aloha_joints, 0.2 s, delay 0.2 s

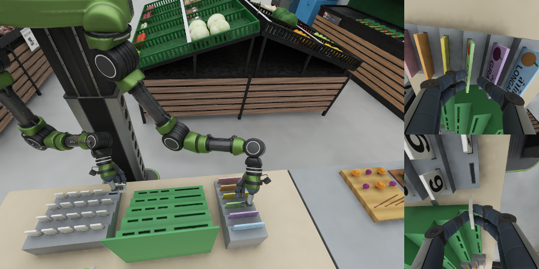R joints -70 -5 115 -40 -80 -109, 301 155 916, 14 25 -96, -99 2 -14, 2, tips 0 -9 145, 12 9 147, -12 9 146. L joints 64 30 80 47 -89 130, 435 682 978, 17 -17 -97, 99 4 17, 18, tips 0 18 146, 12 -17 146, -12 -17 146. Torso joints 671. Base. Camera 763 442 1730, -68 11 -72, 10 99 5
[1.111, 0.515, 1.397, 0.821, -1.552, 2.264, 0.14, 0.000, 0.018, 0.146, 0.012, -0.017, 0.146, -0.012, -0.017, 0.146, -1.214, -0.081, 2.012, -0.695, -1.392, -1.900, 0.01, 0.000, -0.009, 0.145, 0.012, 0.009, 0.147, -0.012, 0.009, 0.146, 0.671, 0.000, 0.000, 0.000]

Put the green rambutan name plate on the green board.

[1.111, 0.514, 1.401, 0.821, -1.554, 2.266, 0.15, 0.000, 0.019, 0.146, 0.012, -0.017, 0.147, -0.012, -0.017, 0.147, -1.247, 0.207, 1.707, -0.619, -1.423, -1.876, 0.00, 0.000, -0.002, 0.142, 0.012, 0.002, 0.143, -0.012, 0.003, 0.144, 0.671, 0.000, 0.000, 0.000]
